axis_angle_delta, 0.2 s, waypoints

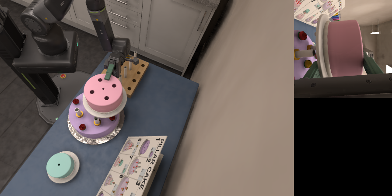R 371 -341 226, -29 -96 2, 1 2 100, 75. Base. Camera 427 -753 869, 14 46 -88, 99 -9 11

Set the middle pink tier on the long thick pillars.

position: -4.1 -0.6 0.0; rotation: -0.74 0.39 -0.55 0.7; gripper: 6.7
base: 0.0 0.1 0.0
